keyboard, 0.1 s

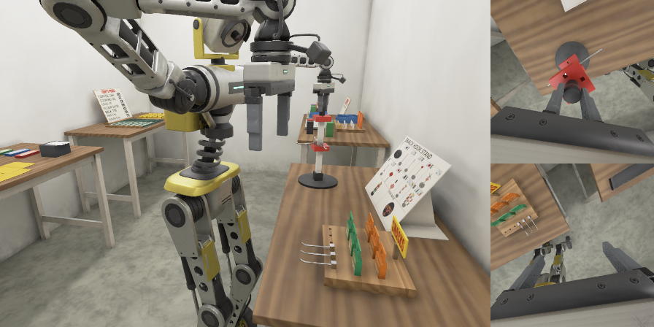R 43 112 500, 0 100 0, -46 0 -89, 110. L 366 184 1393, 0 100 0, -74 0 -68, 30. Base. Camera 1277, 0 31 95, 100 1 0

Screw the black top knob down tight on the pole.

L> e12 x6
